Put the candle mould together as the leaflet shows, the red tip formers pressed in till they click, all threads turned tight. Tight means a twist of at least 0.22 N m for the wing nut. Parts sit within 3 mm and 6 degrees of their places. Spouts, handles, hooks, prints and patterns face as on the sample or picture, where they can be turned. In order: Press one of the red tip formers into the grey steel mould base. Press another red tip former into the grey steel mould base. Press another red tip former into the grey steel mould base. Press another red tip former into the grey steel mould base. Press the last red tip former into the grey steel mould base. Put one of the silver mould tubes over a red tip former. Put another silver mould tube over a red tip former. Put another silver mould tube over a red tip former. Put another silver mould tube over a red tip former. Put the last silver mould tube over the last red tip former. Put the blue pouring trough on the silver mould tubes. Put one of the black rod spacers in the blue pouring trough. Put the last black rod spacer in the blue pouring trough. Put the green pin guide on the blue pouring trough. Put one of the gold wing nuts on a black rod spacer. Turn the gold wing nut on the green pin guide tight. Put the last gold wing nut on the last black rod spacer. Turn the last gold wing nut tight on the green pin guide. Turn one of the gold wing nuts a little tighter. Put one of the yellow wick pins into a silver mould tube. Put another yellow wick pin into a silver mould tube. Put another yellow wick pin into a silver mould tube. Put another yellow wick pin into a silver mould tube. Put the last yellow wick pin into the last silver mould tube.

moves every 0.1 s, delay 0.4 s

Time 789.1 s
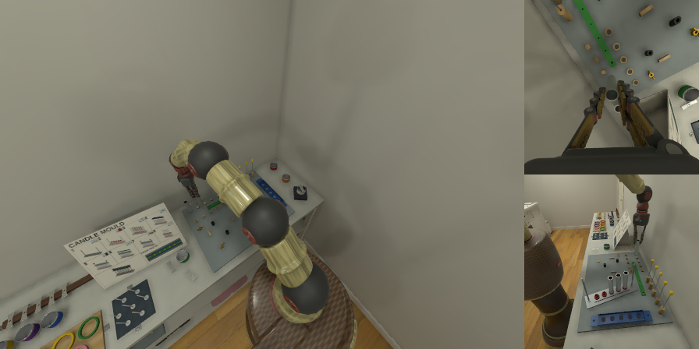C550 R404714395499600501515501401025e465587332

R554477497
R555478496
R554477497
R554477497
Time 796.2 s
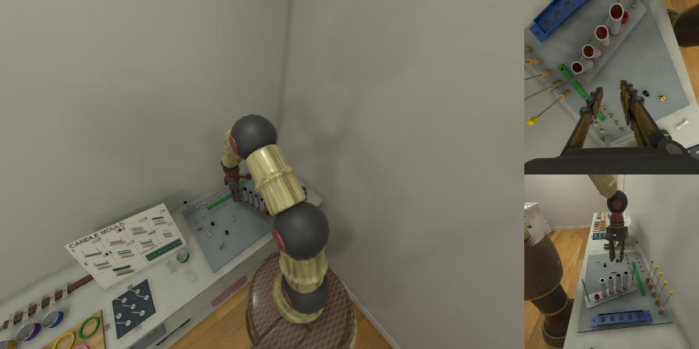C550 R460714389501600500511500401036e496565329

R445501499500501501500
R445501499
R445502499
R444502499501501501500
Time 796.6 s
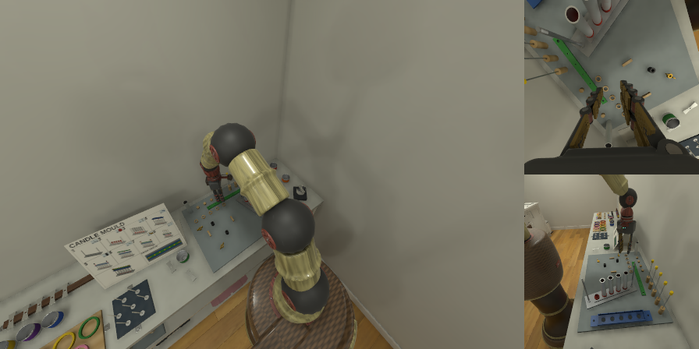C550 R437715389501600500511500401036e484571329

R445503499
R446504499
R449505499
R457507499500501501500
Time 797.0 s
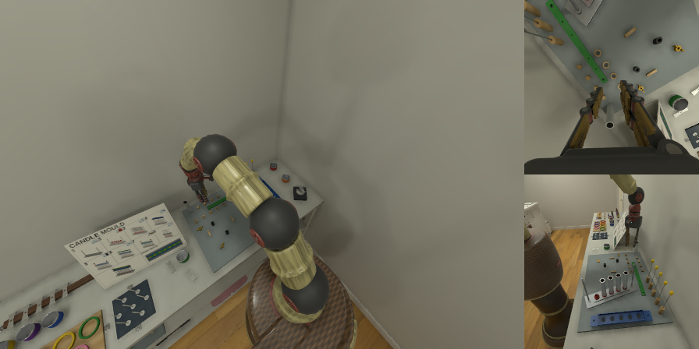C550 R413716389501600500510500400036e471579330

R467508500
R480508500
R490506500
hold
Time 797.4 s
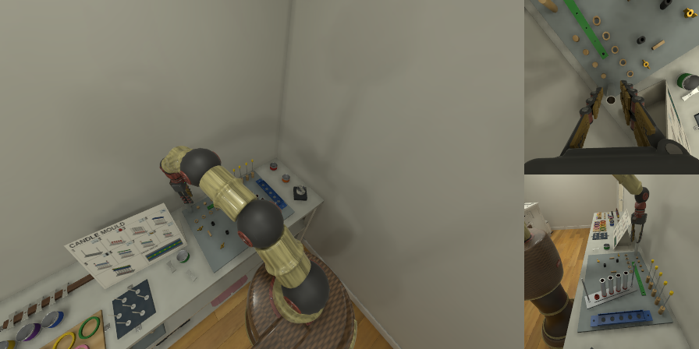C550 R391719388501600500509500400036e459591330

hold
R502498500500500501500
hold
hold
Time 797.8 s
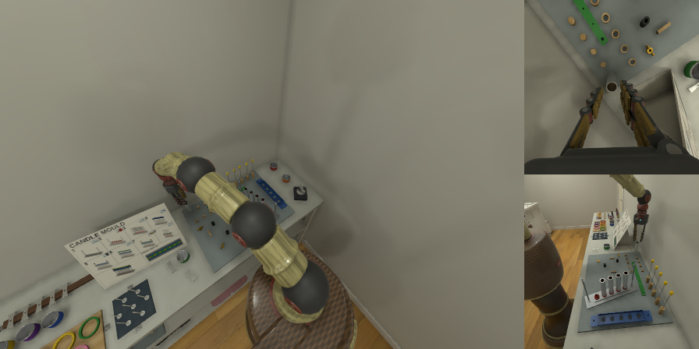C550 R383722388501600500508500400036e454599330

hold
R502498499
hold
R503498499
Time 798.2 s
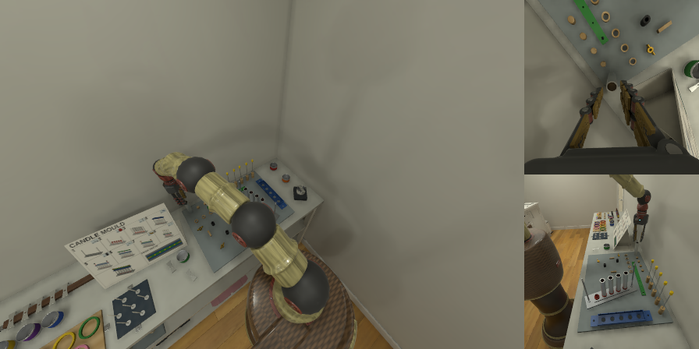C550 R382722389500600500508500400036e453600330

R504497499
hold
hold
hold
hold
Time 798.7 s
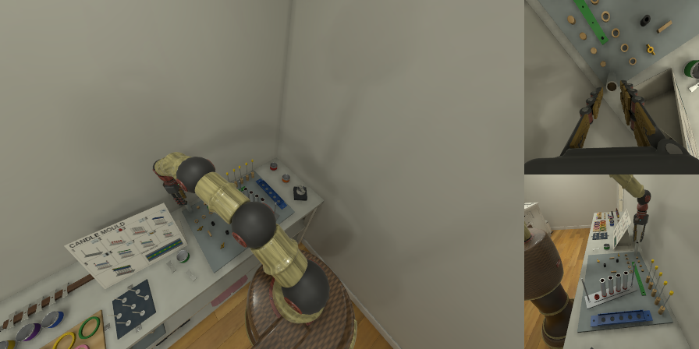C550 R383722388500600500508500400036e454600330

R502498500
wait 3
R502501499
R502505499
R502510499
R502513500
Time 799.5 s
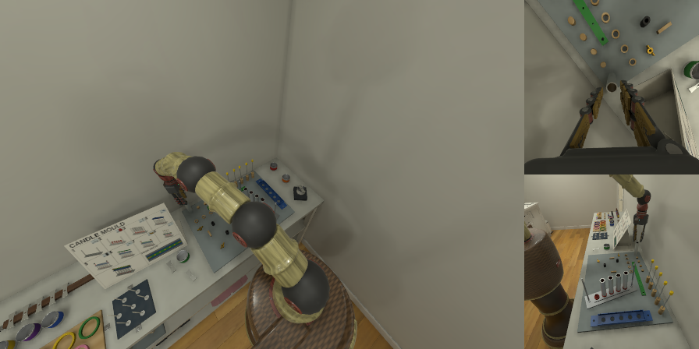C550 R383722388500600500508500400036e454599330

R503514500
R503512500
R502508499
R502506499
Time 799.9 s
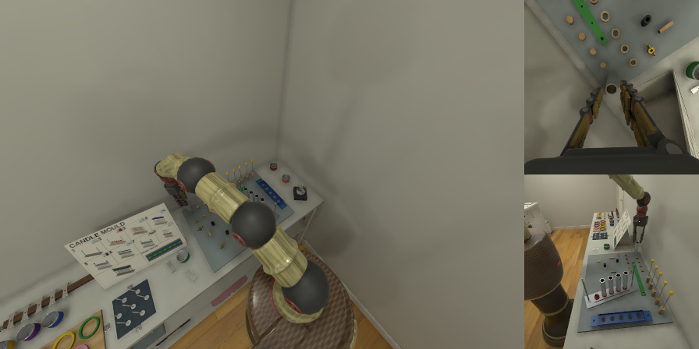C550 R383726388501600500508500400036e453601331

R502503499
hold
R501498500
hold
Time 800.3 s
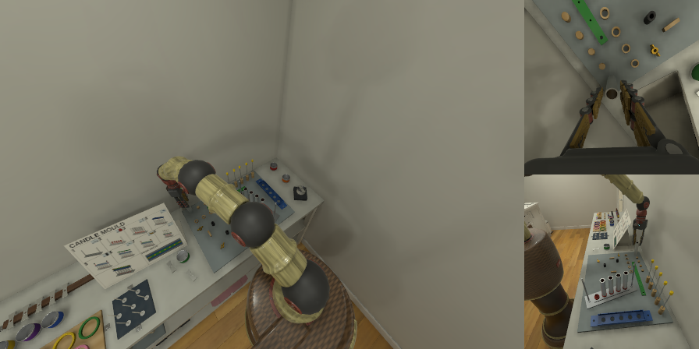C550 R384731388501600500508500400036e453604331

R501498500500500500483
hold
R502499499
hold
hold
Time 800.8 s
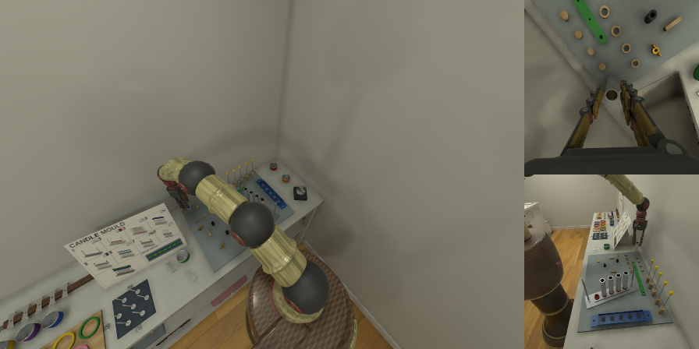C550 R384732388500600500508500400036e452605331

hold
hold
R502498500500500501493
hold
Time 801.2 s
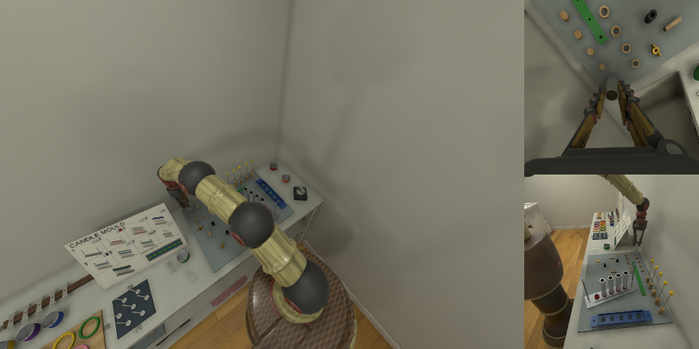C550 R384732388501600500508500400026e452605331

hold
R501497499
R501493499
R501487499
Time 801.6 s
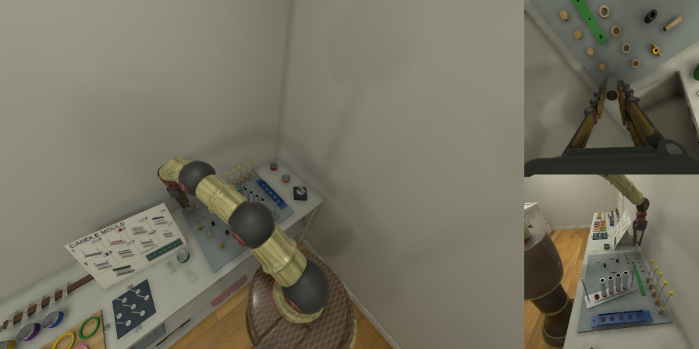C550 R384732388500600500508500400025e452605332

R502479500
R504473500
R513468500
R525468498
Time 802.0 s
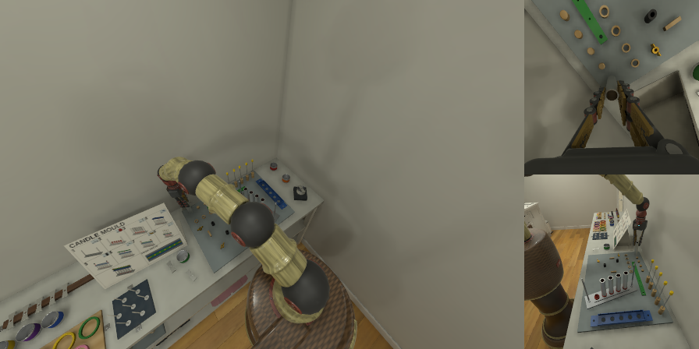C550 R384731388500600500508500400025e453605331

R538470498
R548473498
R554476497
R555479497
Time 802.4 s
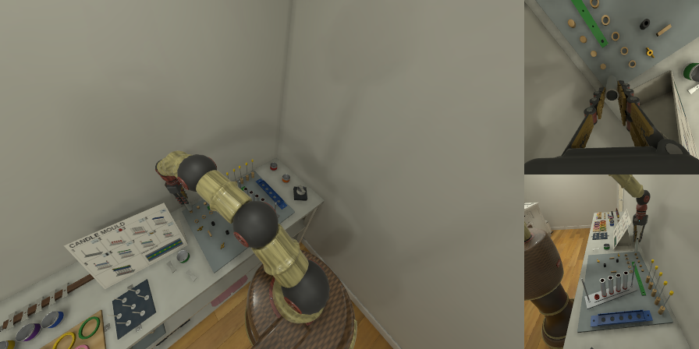C550 R387721388500600501508501400025e456597330

R555480497
R555480498
R556480498
R556480498
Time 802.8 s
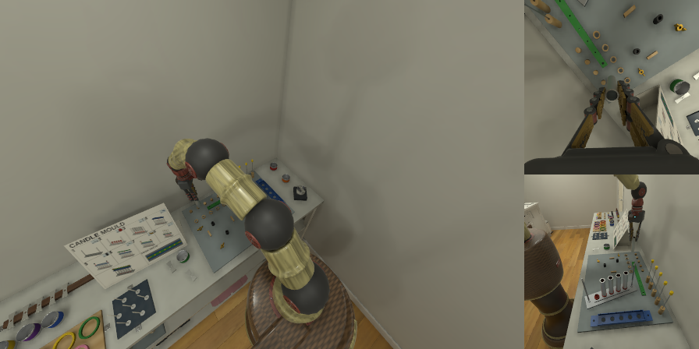C550 R405711387499600501508501400025e466581328

R556480497
R555479498
R556480498
R556480498
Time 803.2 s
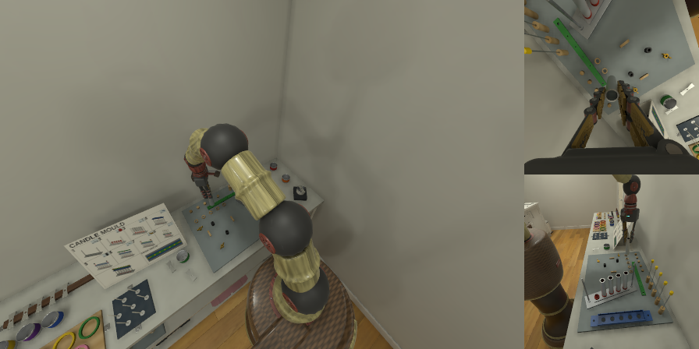C550 R428703386499600500508501400025e480568325

R555480498
R555480498
R555480498
R555480498
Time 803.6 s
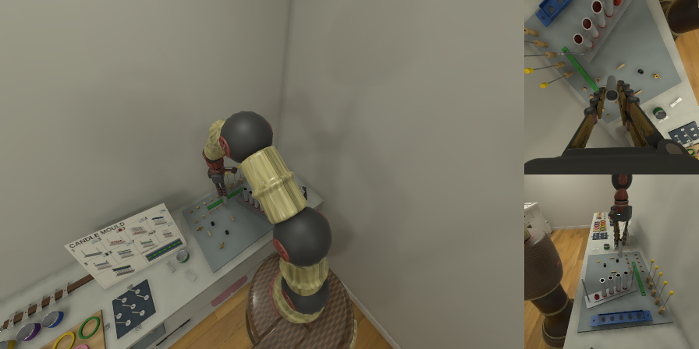C550 R450695386499600500508501400025e493558320

R555480498
R555481498
R552485498
R548492498
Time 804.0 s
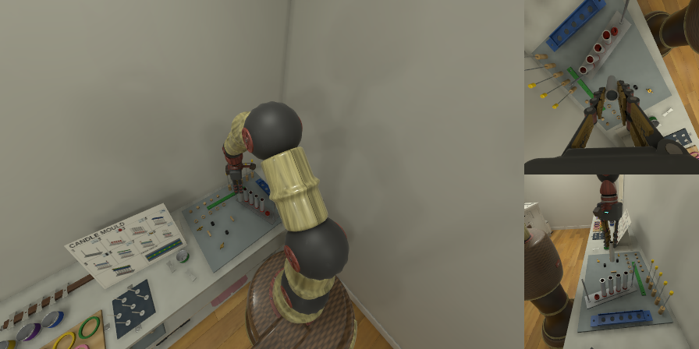C550 R471688385499600500508501400025e506550314

R541508498
R535525498
R526541499
R519550499
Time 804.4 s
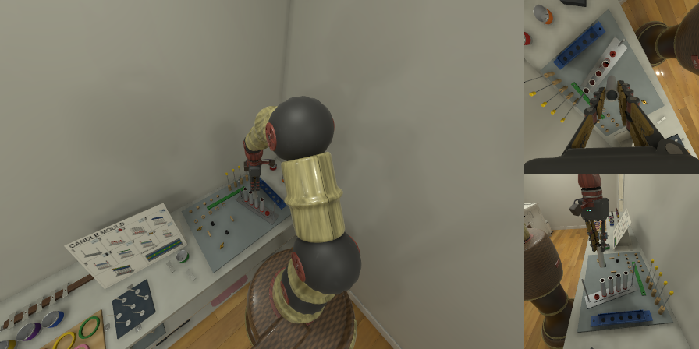C550 R493681384499600501508501400025e516545308

R512554498
R507552499
R504545499
R502536498
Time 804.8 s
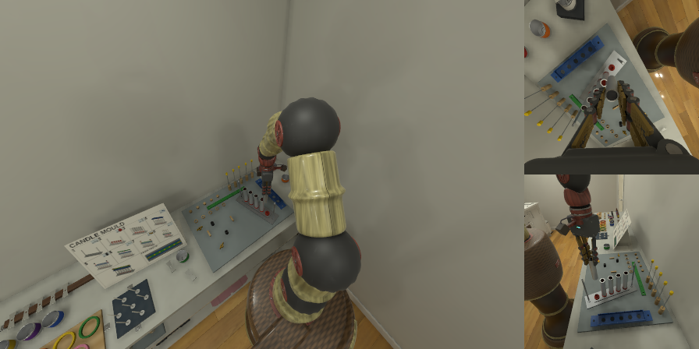C550 R506693384499600500508500400025e520547312

R501524498
R500514499
hold
R499500499
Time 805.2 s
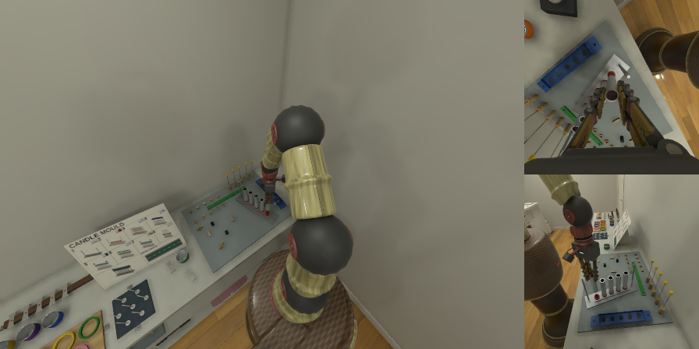C550 R509714384500600500508500400025e519557324

hold
hold
R500499498
hold
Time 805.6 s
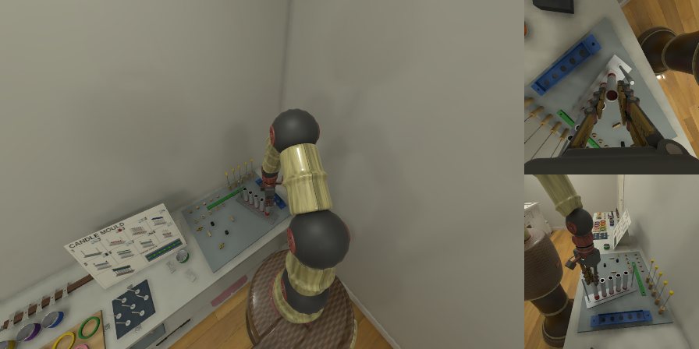C550 R509720384500600500508500400025e519562329

hold
hold
R499498499
R498498498
R498498498
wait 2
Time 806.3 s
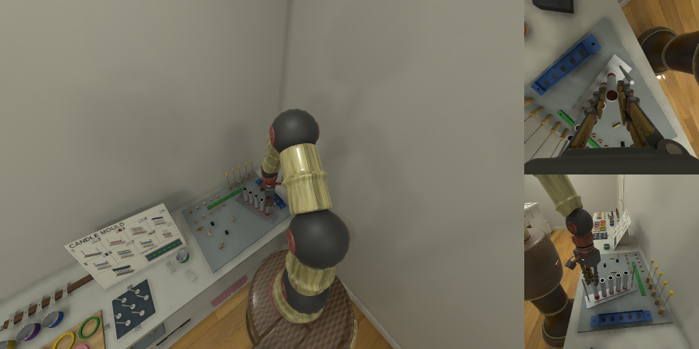C550 R509720384500600500508500400025e519562329

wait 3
R501502499
R501505499
R501507499
R501506499
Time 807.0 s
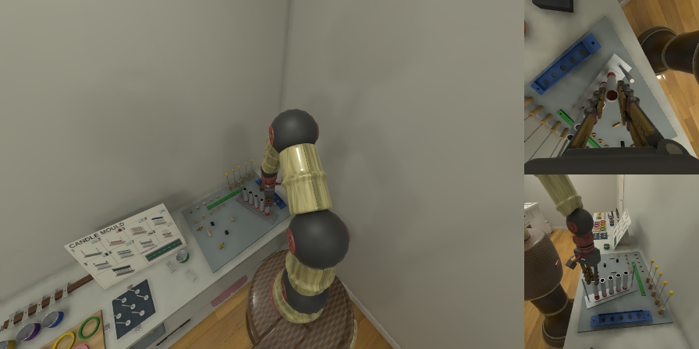C550 R508720384500600500508500400025e518562329

R501506498
R500505498
R500505499
R500504499
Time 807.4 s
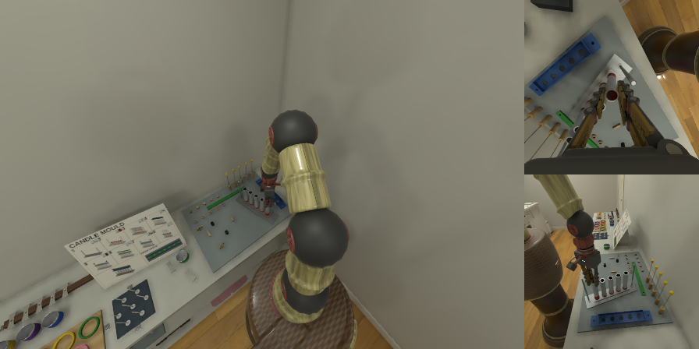C550 R509722384500600500508500400025e518563331

R500502499
hold
hold
R500499498500501500535
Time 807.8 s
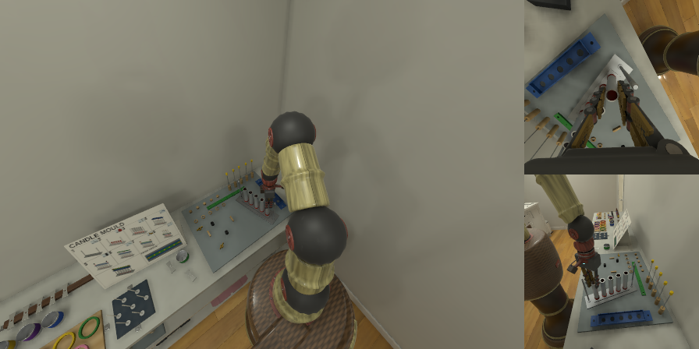C550 R509725384500600500508500400025e518565332

hold
R500498498
hold
hold
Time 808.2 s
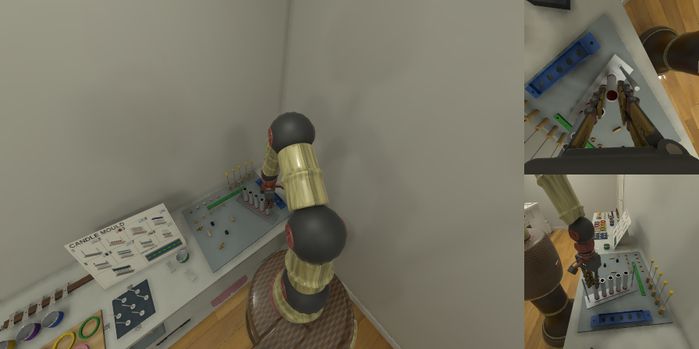C550 R509726384500600500508500400025e518566333

R500498499
R500494499
R500489499
R500481499
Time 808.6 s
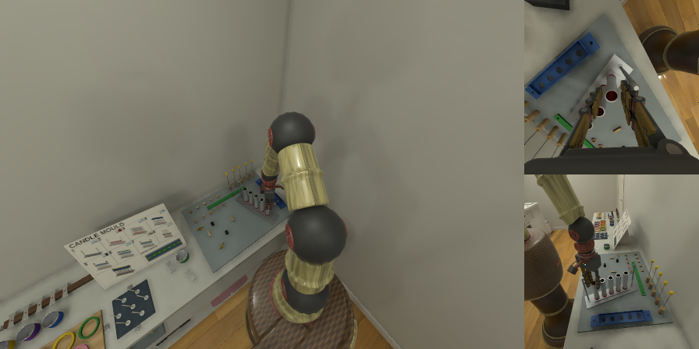C550 R509726384500600500507500400043e518566333

R500475499
R500469503501502500500
R500469507500506500500
R501476516500511500500
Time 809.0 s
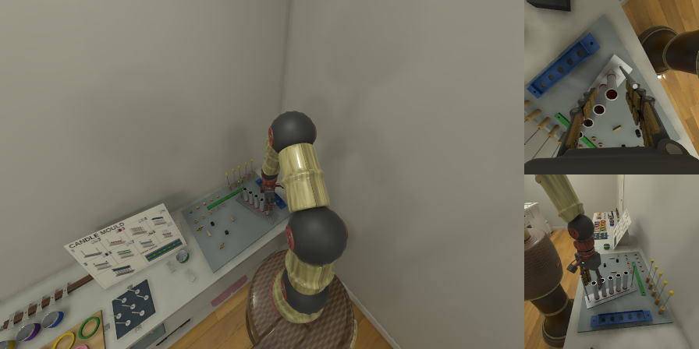C550 R509724384500600500507500400060e518565332

R503488523500516500500
R504500527500518500500
R504507528500519500500
R504511527500519500500
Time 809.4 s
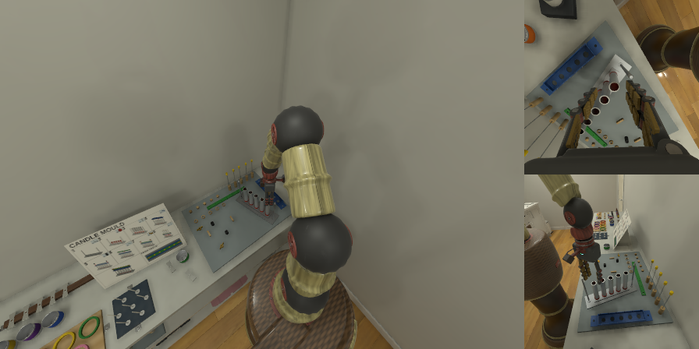C550 R509712387500600501501501400060e519558326

R504512527500519500500
R503512527501519500500
R503513527501519500500
R503513526501519500500
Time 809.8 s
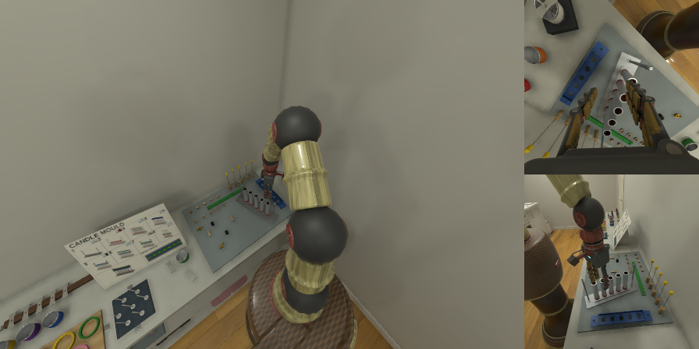C550 R510713398500600500476500403060e520561331

R504514527501519500500
R504518527501519500500
R503524526501519500500
R502533523501517500500
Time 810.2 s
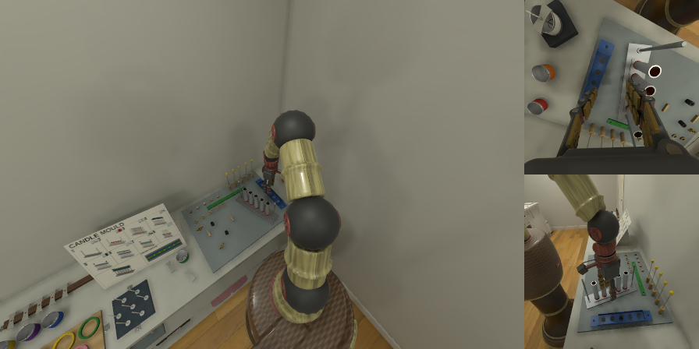C550 R512719409500600500450500413060e520569340

R502539519501514499500
R502539512501509500500
R501533506501505500500
R500522501
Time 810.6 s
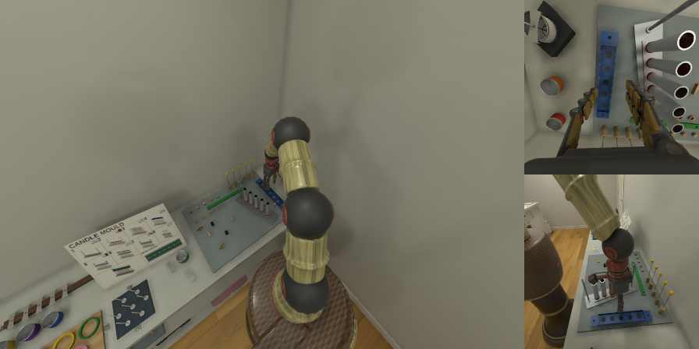C550 R513728421500600500428500430060e521579349

R500512499
R500504498
hold
hold
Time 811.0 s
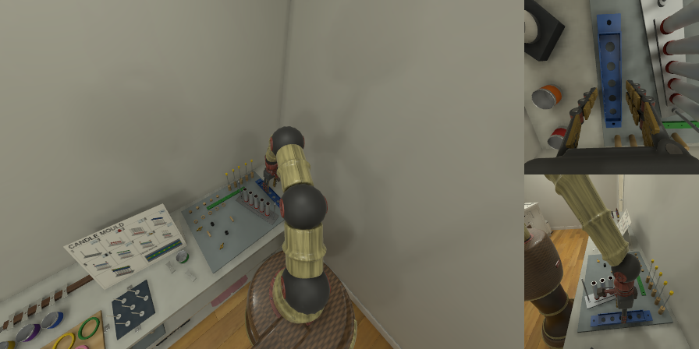C550 R514744425500600499420500440060e521593357

hold
hold
hold
hold
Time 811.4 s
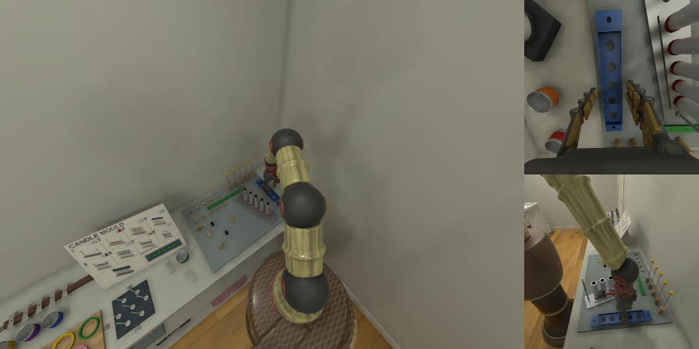C550 R514746426500600500420500439060e520596359

R500501498
R500505498
R500511498
R500514498
R500512498
R500507499
R500502498
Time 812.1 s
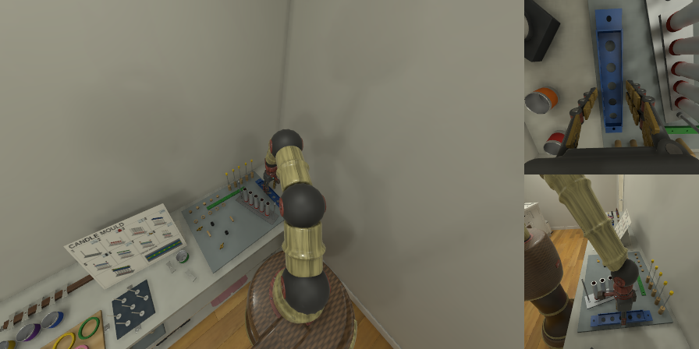C550 R514748426500600500421500439060e520596360

R500500498
hold
hold
R500498499500500500483
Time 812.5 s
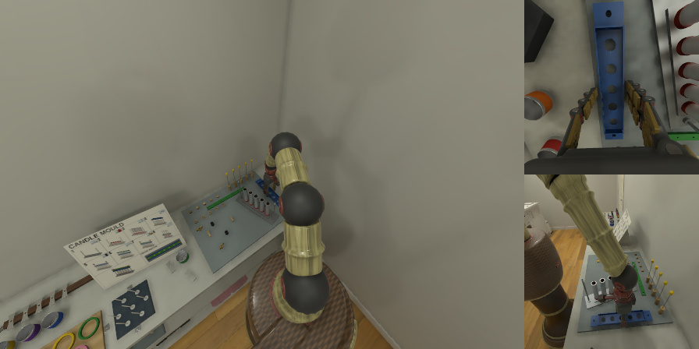C550 R514753426500600500421500439060e520601361

R500499499
hold
hold
hold
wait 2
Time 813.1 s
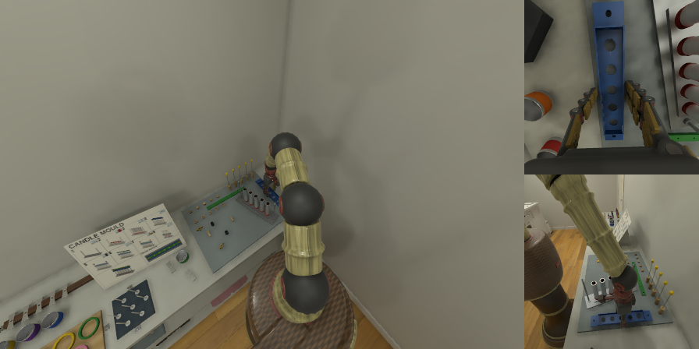C550 R514754426500600500421500439060e520601361

hold
R500498498501500500493
R500497498
R500494498
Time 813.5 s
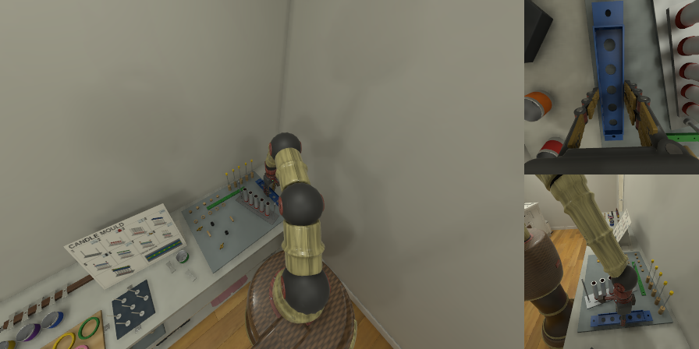C550 R514754426500600500421500439050e520601361

R500488498500500500500
R499478498
R498469495500499500504
R495460489500496500500
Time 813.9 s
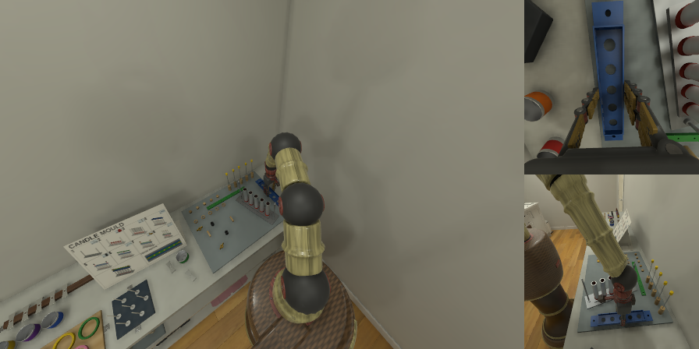C550 R514754425500600500420500439049e520601361

R492454481500494500500
R490451476500493500500
R489451473499492500500
R489452472499491500500
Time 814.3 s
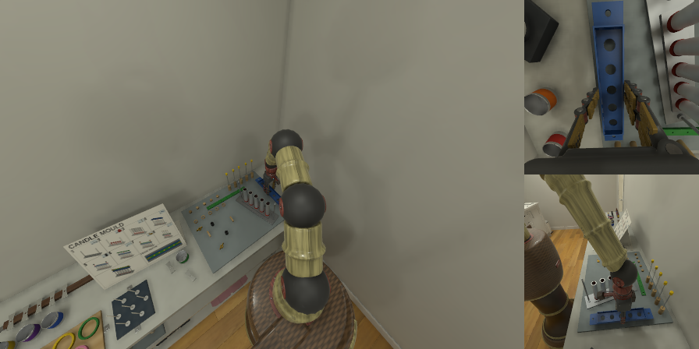C550 R514747424500600501421501439049e520595358

R489452472499491500500
R489453473499492500500
R489455474499492500500
R491462478499493500500
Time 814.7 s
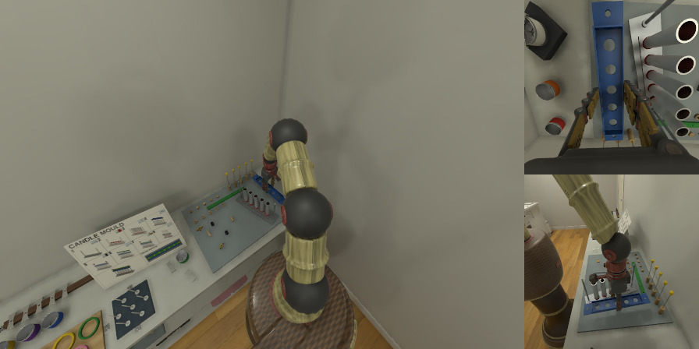C550 R510728416500600501427501431049e519578348

R493469482499495500500
R495479488499496500500
R497486492
R498493496
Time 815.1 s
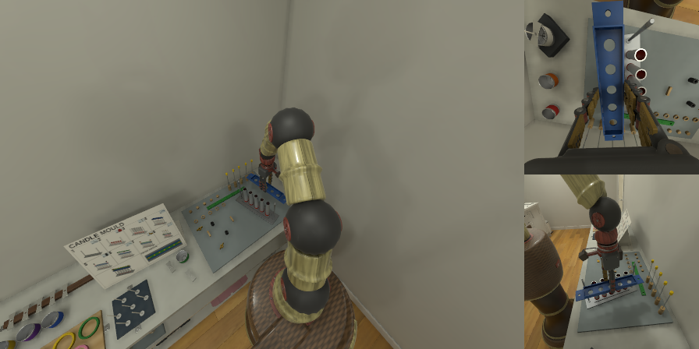C550 R506710406500600501436501423049e518563335

hold
hold
hold
hold
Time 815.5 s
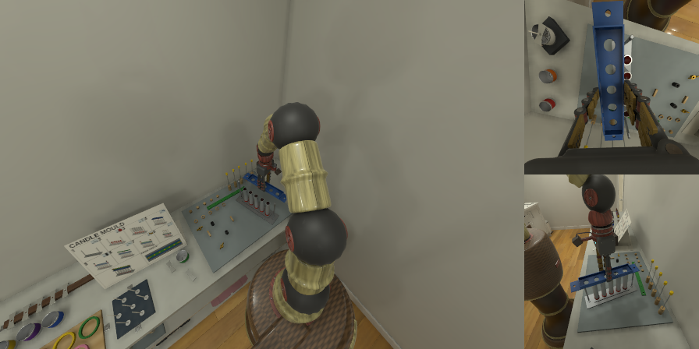C550 R504701401500600500441500419049e518557328

hold
hold
hold
R496498497500499500500
R491498495
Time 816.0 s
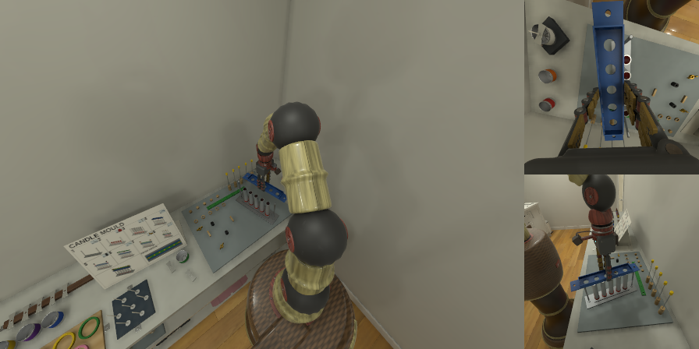C550 R503701401500600500441500419049e518557327

R485499493
R481499492
R479501492
R479501492
R483502493
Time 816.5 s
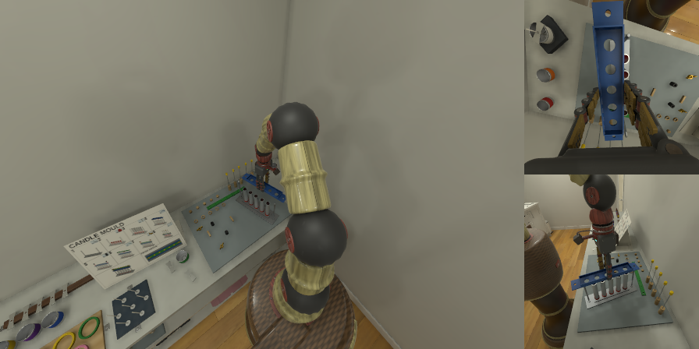C550 R501701400500600500441500419049e517557327

R488502495
R495503497
R499503498
R500503499
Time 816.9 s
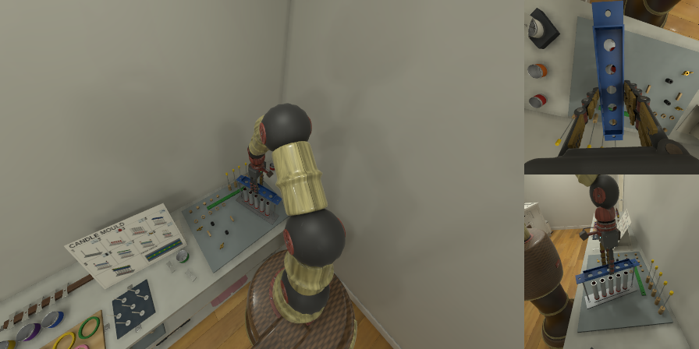C550 R493702397500600500441500419049e513557327

R500503499
R500504499
R500504498
R500505498
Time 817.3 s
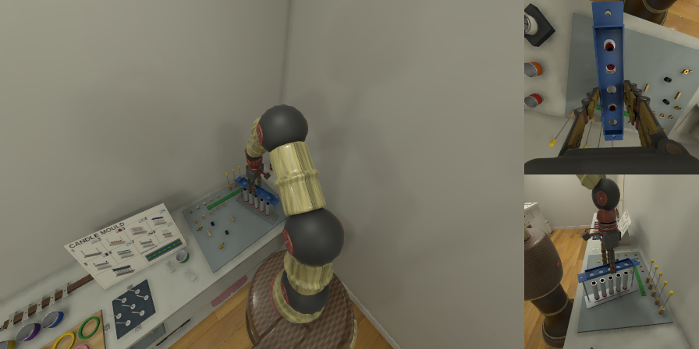C550 R491704396500600500441500419049e512558327

R500505499
R500504499500499500500
R500501499501498500500
R501500498501500500500
